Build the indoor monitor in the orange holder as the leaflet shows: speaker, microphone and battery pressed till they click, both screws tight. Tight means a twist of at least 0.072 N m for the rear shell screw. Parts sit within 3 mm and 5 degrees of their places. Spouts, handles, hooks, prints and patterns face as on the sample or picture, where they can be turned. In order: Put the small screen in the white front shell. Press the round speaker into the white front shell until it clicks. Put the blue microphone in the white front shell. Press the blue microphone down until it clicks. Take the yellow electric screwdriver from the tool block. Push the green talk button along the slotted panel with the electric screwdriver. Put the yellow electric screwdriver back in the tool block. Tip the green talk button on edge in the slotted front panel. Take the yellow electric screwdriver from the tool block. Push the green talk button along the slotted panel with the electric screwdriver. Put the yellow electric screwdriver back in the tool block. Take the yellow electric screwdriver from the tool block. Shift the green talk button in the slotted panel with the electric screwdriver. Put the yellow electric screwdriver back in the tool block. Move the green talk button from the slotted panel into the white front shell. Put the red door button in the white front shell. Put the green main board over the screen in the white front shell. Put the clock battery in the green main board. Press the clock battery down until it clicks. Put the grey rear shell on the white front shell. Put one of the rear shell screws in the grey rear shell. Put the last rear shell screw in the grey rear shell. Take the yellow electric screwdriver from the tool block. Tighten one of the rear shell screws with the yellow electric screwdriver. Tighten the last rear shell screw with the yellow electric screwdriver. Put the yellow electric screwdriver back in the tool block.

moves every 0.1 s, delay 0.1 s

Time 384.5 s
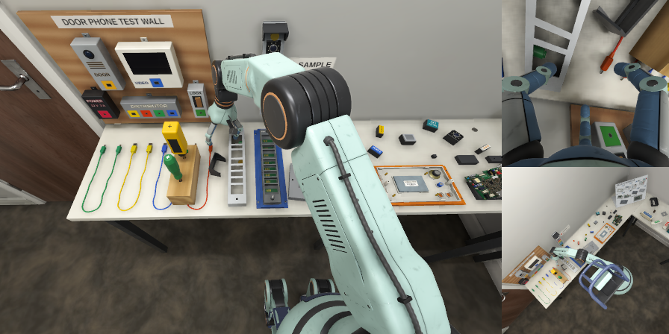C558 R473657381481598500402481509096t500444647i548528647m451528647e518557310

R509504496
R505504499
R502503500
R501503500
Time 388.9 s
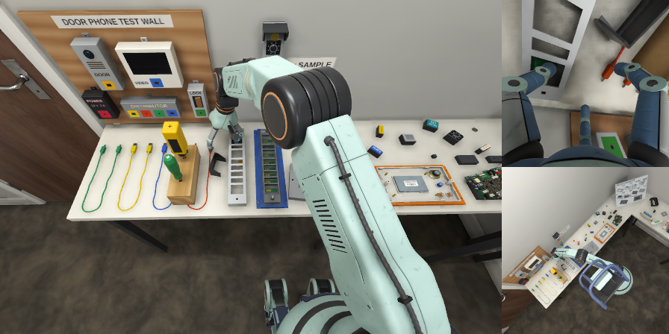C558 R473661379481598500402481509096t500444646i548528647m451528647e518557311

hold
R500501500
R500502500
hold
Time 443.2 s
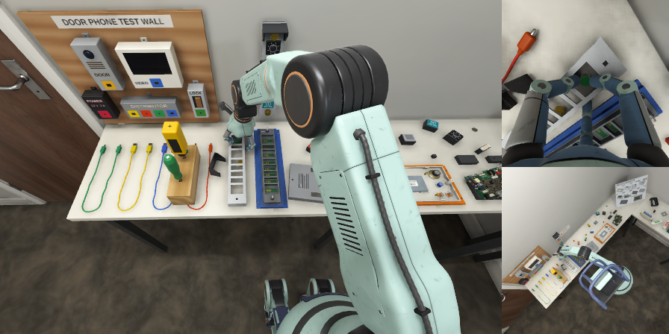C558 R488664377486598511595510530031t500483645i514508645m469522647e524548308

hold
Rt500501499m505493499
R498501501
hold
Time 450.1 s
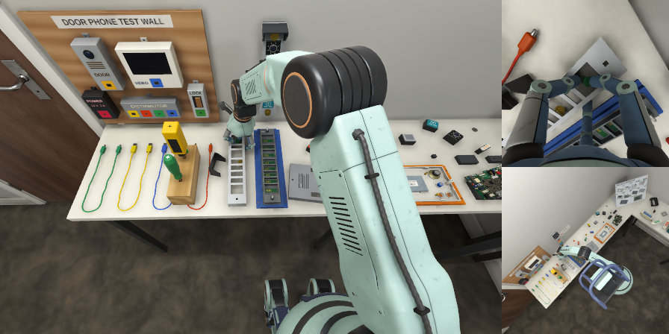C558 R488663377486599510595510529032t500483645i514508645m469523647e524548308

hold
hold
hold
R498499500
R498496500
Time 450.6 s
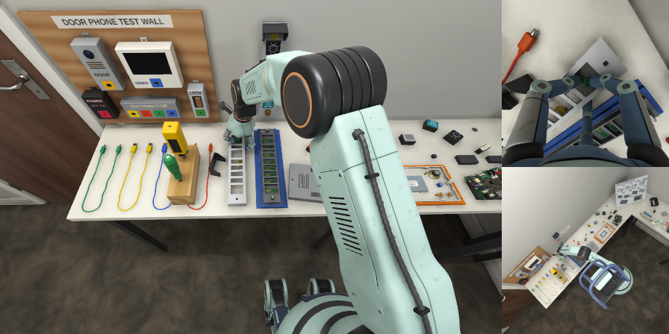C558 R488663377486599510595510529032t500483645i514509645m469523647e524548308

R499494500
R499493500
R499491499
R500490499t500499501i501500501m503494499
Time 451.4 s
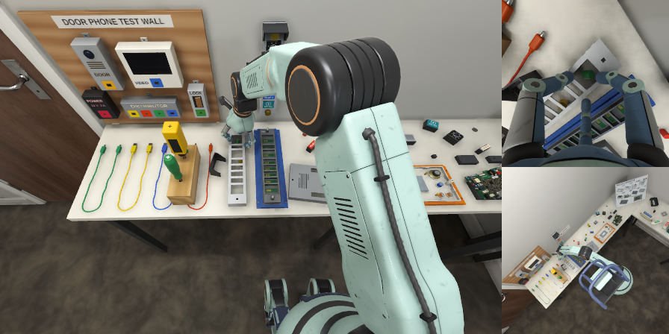C558 R488656377486598510595511529068t500459648i534520648m461524647e525544305

hold
R500499500i506504499
hold
Rt500499500
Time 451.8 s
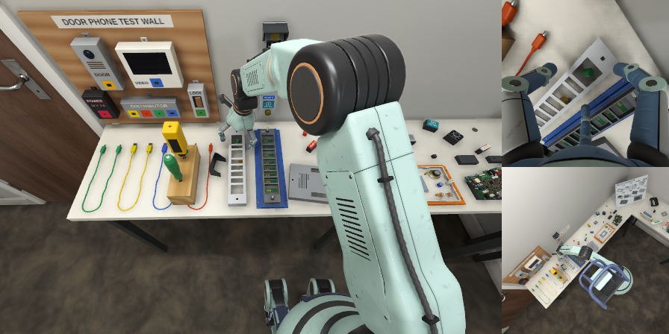C558 R488655377486598510595511529095t500444647i548528647m452528647e525543305

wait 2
R500495500
R500489500500498500500
R498484500501490499500
R496482501502482499500
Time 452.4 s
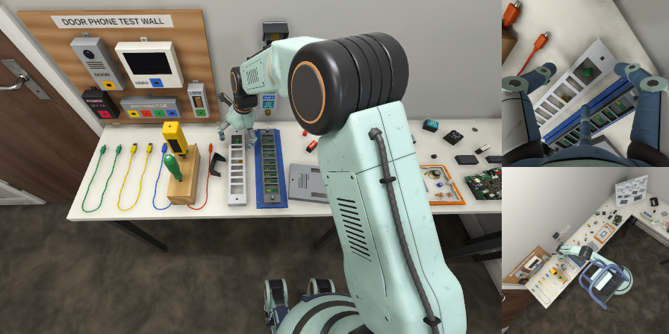C558 R488652377486598510594510532095t500444647i548528647m452528647e526541304

R494487502503475498500
R494494502503471497500
R493499502504469498500
R493500502504469498500
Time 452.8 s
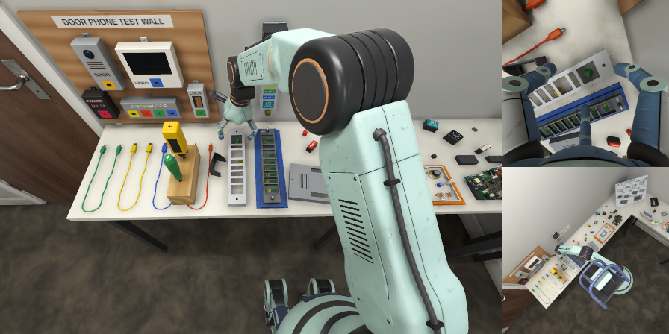C558 R486648378485599509575506566096t500444647i548528647m452528647e525541304

R494500502504469498500
R494500502504469498500
R493500502504469498500
R493500502504468498500
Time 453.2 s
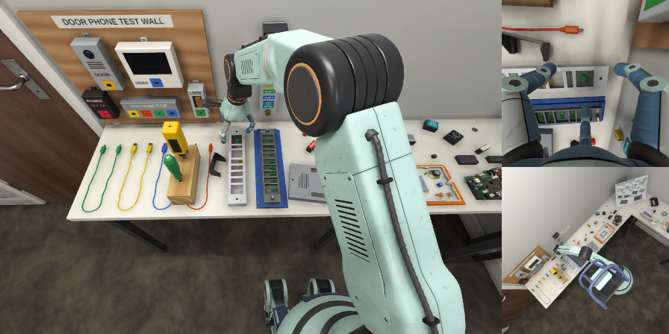C558 R483648378484598507542500591096t500444647i548528647m452528647e524543304

R493500502504468499500
R493501502504469499500
R493500502504469499500
R493500502504469499500
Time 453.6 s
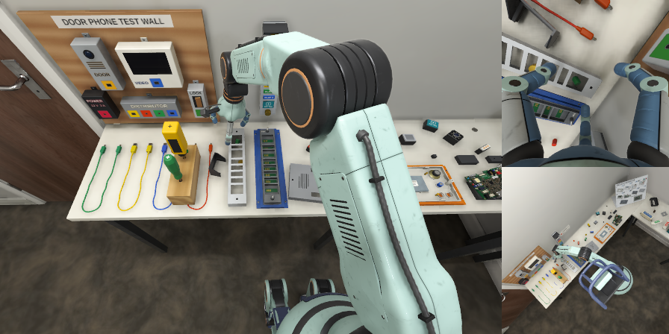C558 R480648379483598505490493599096t500444647i548528647m452528647e522546306

R493500502504469499500
R493500502505468499500
R493500502505468499500
R493500502505469500500
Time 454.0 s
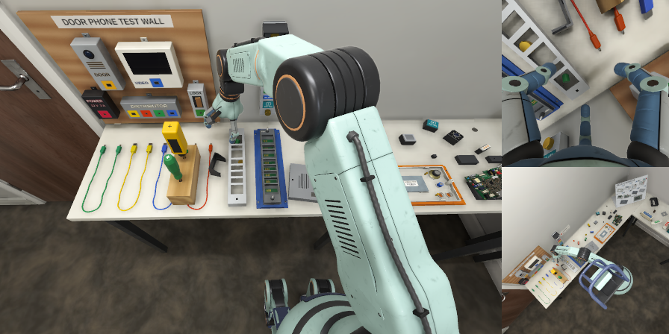C558 R477648380482598503445488583096t500444647i548528647m452528647e521549307

R493501502504469500500
R494500502504469500500
R493501502505469500500
R493503501505470500500
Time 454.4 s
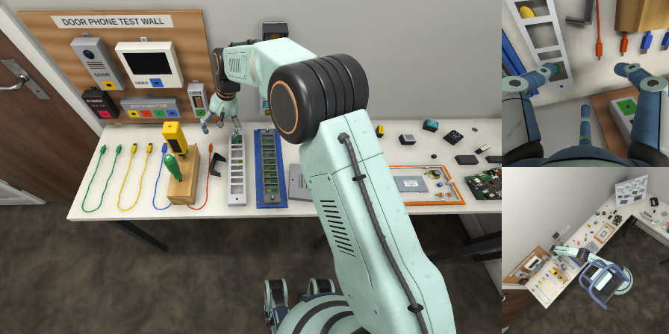C558 R474648381481598501414483548096t500444647i548528647m452528647e520552308

R494511501505472500500
R495516502504477500500
R497516502502487500500
R499513501501495500500
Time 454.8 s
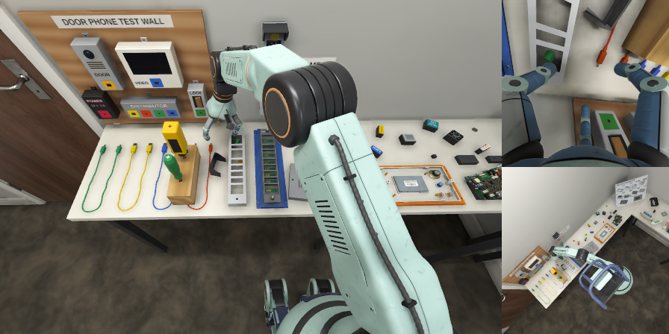C558 R471653381481598499402481511096t500444647i548528647m452528647e518557310

R500507500
hold
hold
hold
hold
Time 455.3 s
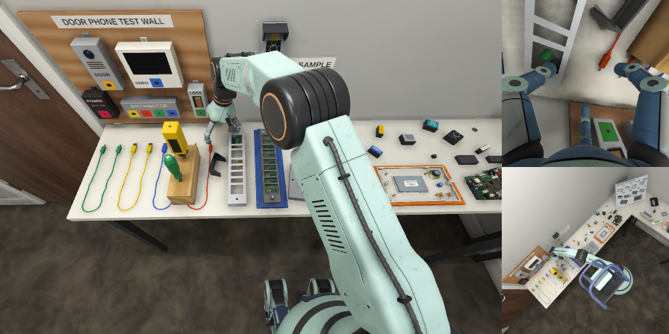C558 R471655382481598499402481509096t500444647i548528647m452528647e518558311

R501505503
R501509505
R499510504
R498508502
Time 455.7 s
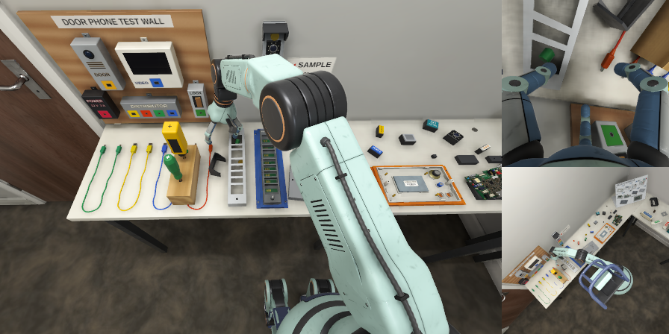C559 R471658383481598499402481510096t500444647i548528647m452528647e517561312

R498507500
R498506500
R499504500
R501502500
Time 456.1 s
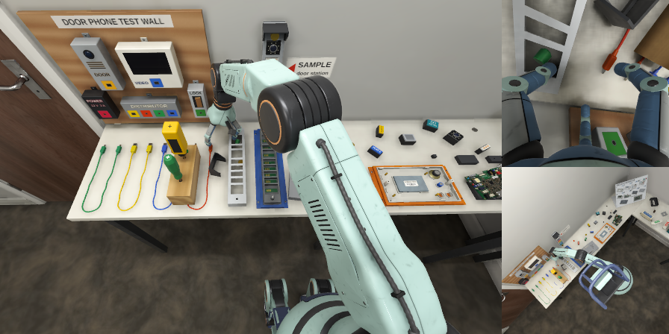C558 R471661383481598499402481510096t500444647i548528647m452528647e517562312

R502501500
R503500501
R504500501
R504500500
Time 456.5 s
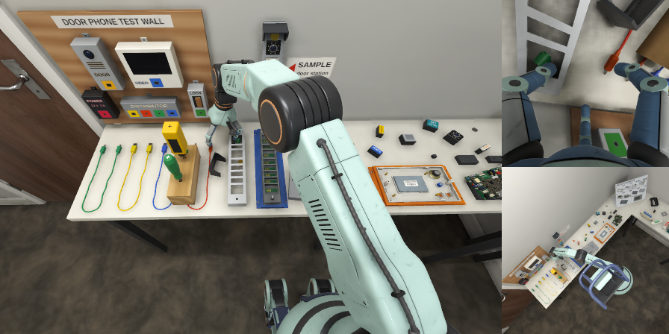C558 R471661383481598499402481510096t500444647i548528647m452528647e517562312

R504499500
R504499500
R503500500
R503500500
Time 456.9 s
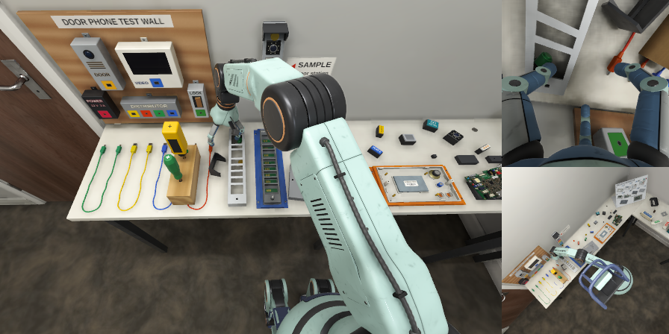C558 R473661383481598499402481510096t500444647i548528647m452528647e518561312

R502499499
R502499499
R502500499
hold
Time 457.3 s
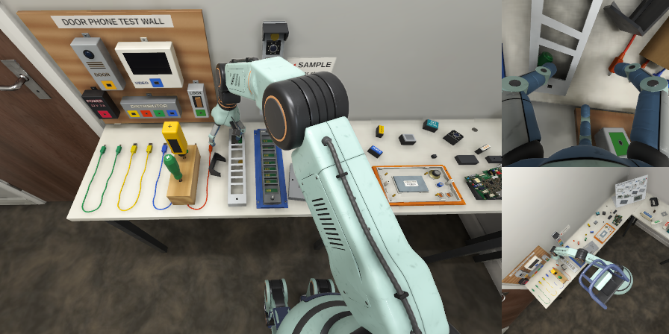C558 R474661383481598499402481510096t500444647i548528647m452528647e519560312

R501500499
hold
hold
hold
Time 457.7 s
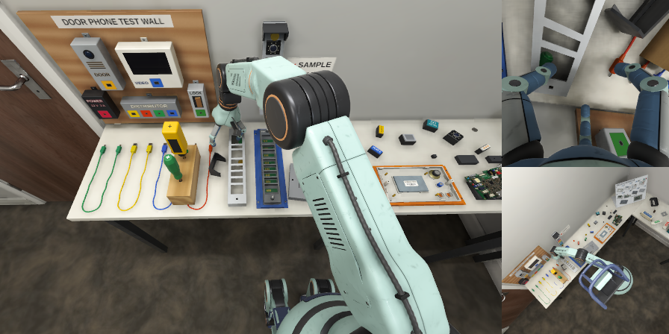C558 R475661383481598499402481510095t500444647i548528647m452528647e519560312

R499499501
R498498501
R497496501
R495494500
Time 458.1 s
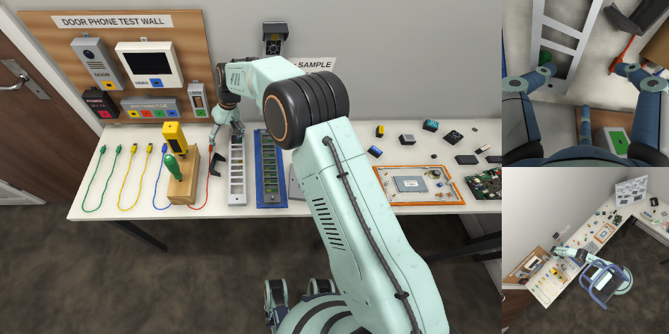C558 R474660383481598499402481510095t500444647i548528647m452528647e519560312

R493492498
R493492496
hold
hold
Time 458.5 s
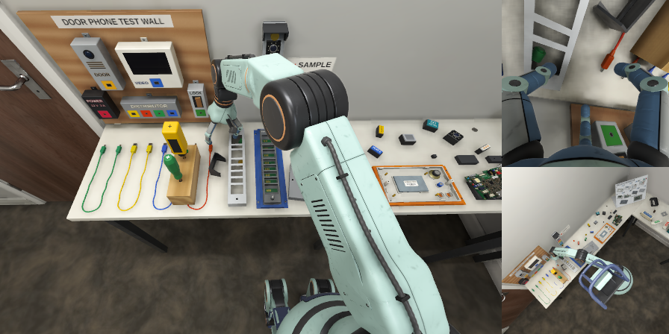C558 R471657382481598500402481510095t500444647i548528647m452528647e518559311

R500500500
hold
hold
R503500497500495500500
R507501494500490500500
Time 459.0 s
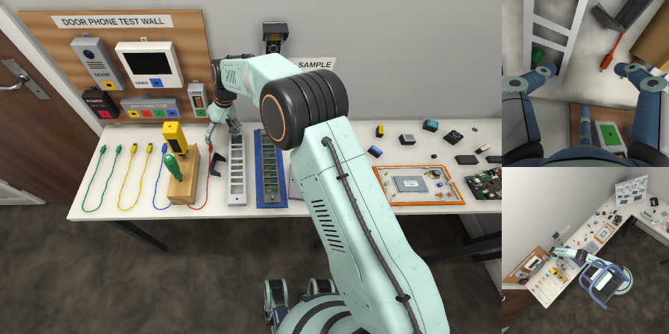C558 R472657381481598499402481507095t500444647i548528647m452528647e518558311

R508502492500488500500
R508503492500489500500
R507504494500492500500
R506505496500494500500
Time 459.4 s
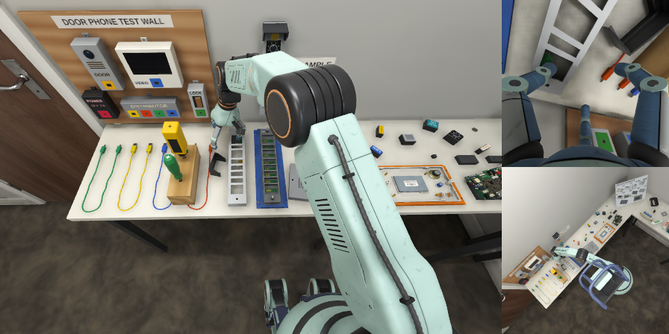C558 R475658378481598496402481492095t500444647i548528647m452528647e519556311

R503504498
R501503499
R500502499
R500502500
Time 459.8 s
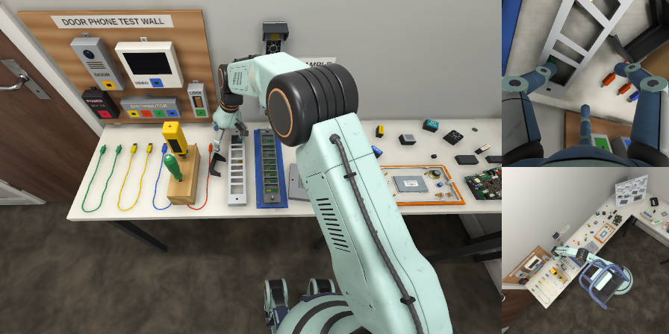C558 R476659377481598496402481489095t500444647i548528647m452528647e520556311

R499501500499501500500
R499501500499503500500
R499501502500507500500
R499501504500511500500
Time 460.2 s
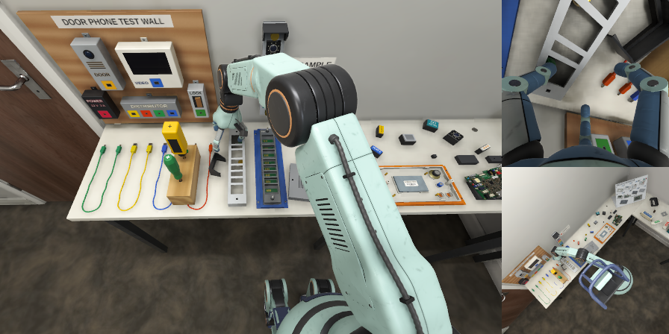C558 R476660378481598496402481494095t500444647i548528647m452528647e520556311

R499501505500515501500
R500501507500517501500
R501501507500518500500
R501501507500517500500
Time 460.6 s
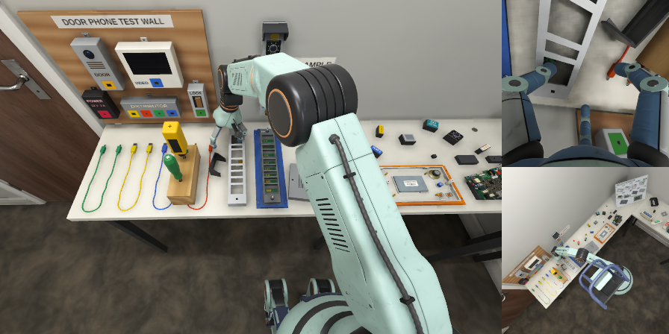C558 R476660380481598500403481514095t500444647i548528647m452528647e520556311

R501501507500517501500
R502500507500517501500
R502501507500517501500
R502501506500516500500
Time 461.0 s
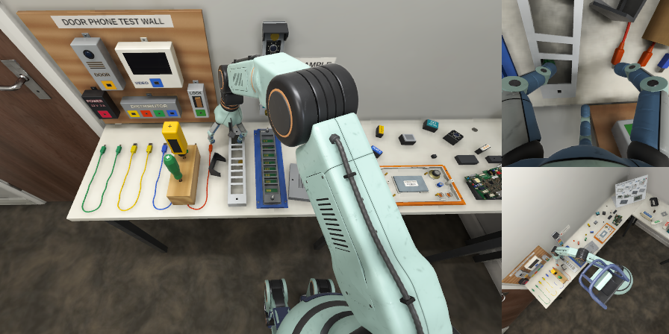C558 R477660384482598505411481542095t500444647i548528647m452528647e520556311

R502501504500513500500
R501501503501509501500
R501501502
R501501501500501500500
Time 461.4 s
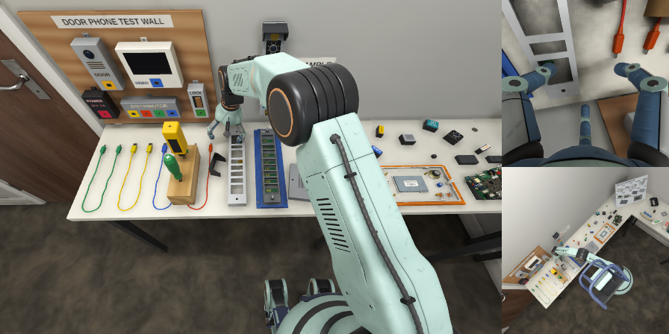C558 R477660385483598508418481554095t500444647i548528647m452528647e520556311

Rt500499500
hold
hold
R499500499500498501500
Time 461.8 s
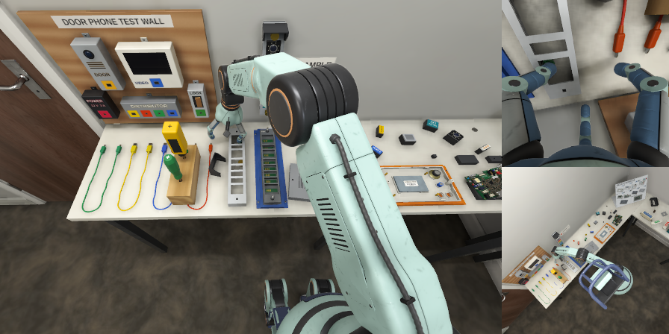C558 R478660385483598508418481554095t500444646i548528647m452528647e520556311

R498499498500495501500
R499498497501491500500
R500498496501488500500
R500499495500488500500
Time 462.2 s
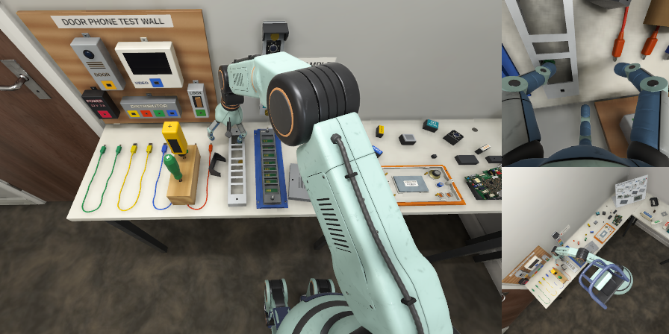C558 R477659384482598506412481544096t500444647i548528647m452528647e520555311

R500501496500489500500
R499501497500493500500
R500501499
R500501500
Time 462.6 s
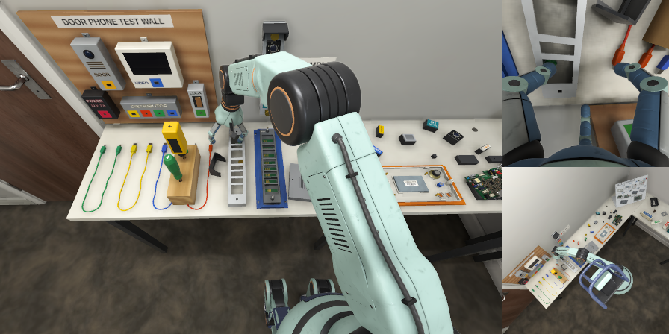C558 R477659382481598504408481534096t500444647i548528647m452528647e520555311

R500502500
hold
R499502501
hold
R498502501
hold
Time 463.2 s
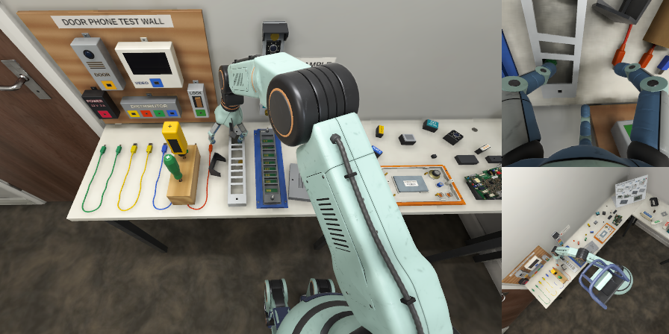C558 R477660383482598504408481534096t500444646i548528647m452528647e520556311

R498502500
R498502501t500501501
R498502501
hold
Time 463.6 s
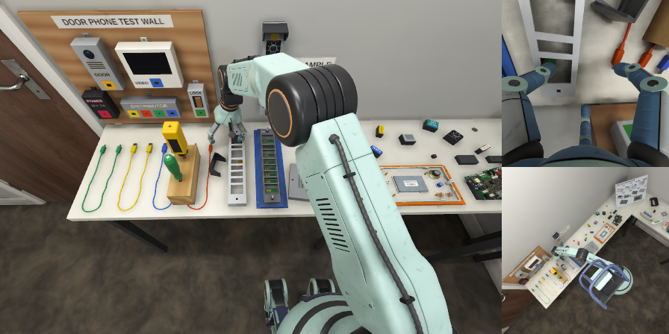C558 R476660383482598504408481534095t500445647i548528647m452528647e519557311

R499502500t500499500
hold
Rt500497500
hold
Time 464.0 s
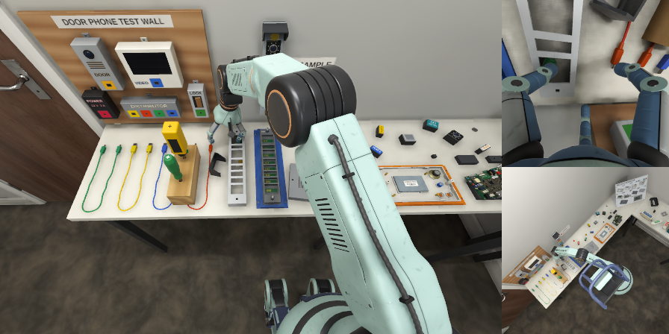C558 R476660383482598504408481534094t500446647i548528647m452528647e519557311

Rt500497500
Rt500497499
hold
hold
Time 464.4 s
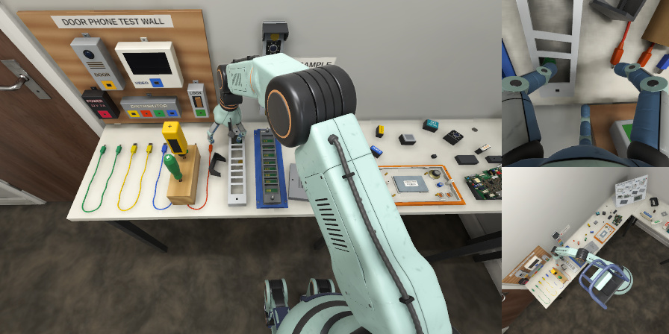C558 R476660383482598504408481534096t500444646i548528647m452528647e519557311

hold
hold
hold
R499501500t500499501
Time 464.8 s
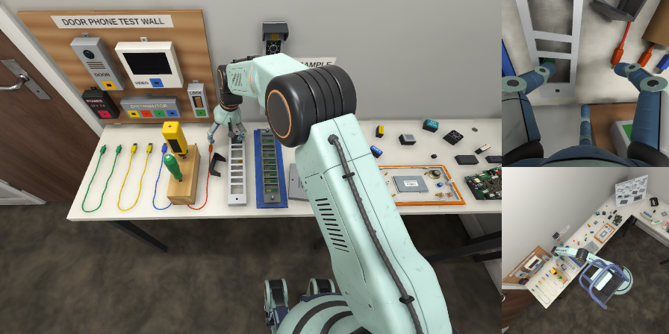C558 R476660383482598504408481534096t500443646i548528647m452528647e519557311

Rt500500501
R498501501
R497501501
R497501501
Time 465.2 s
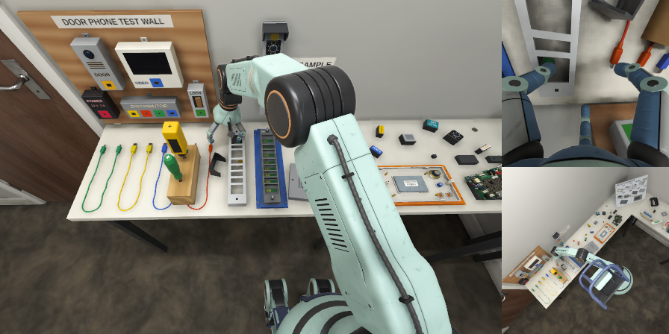C558 R475660384481598504408481534096t500443647i548528647m452528647e519557311

R497501501
R497500502
R497500502
R497499501t500501500
